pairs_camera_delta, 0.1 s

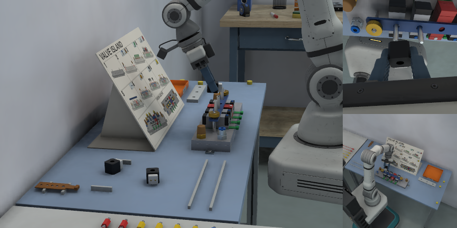R 116 -79 1587, 46 86 22, 5 -27 96, 30. Camera 566, -2 -95 -31

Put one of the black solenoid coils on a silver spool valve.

position x=+15 y=-8 z=+29 rotation rx=+1.9 ry=+8.2 rz=-1.0 grip=-28
